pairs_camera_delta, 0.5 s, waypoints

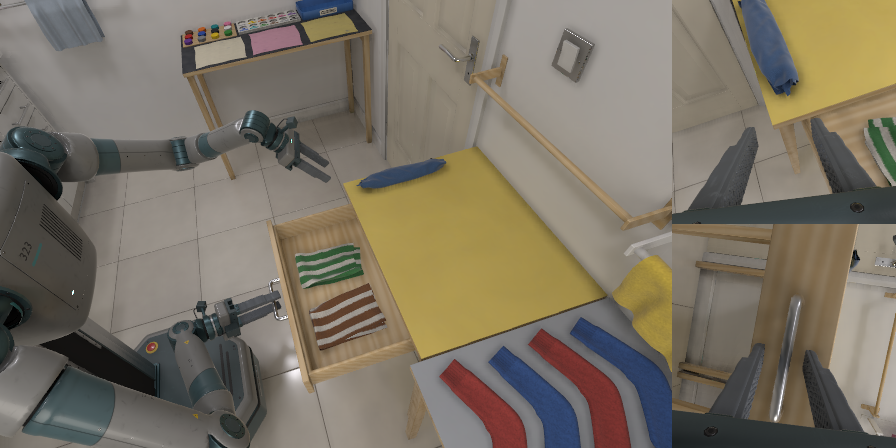R -175 224 1081, 87 -29 40, 8 -70 -70, 44. L -35 -169 1171, 73 39 56, 8 77 -63, 60. Base. Camera 1641, -9 -63 -77

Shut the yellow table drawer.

R: position x=+0 y=+0 z=+0 grip=-12 | L: position x=+0 y=+0 z=+0 | base forward=+0 left=+0 turn_left=+0.0
